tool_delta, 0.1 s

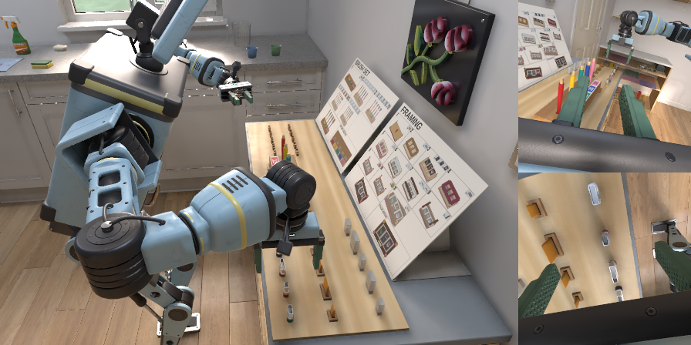R 46 601 556, -1 100 1, -100 0 -7, 110. L -63 493 1183, 33 -4 -94, -94 0 -33, 36. Base. Camera 1559, -1 55 83, 100 2 0

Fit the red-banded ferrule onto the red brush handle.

R500500501500500500460 L500500500500500500500 B500500500
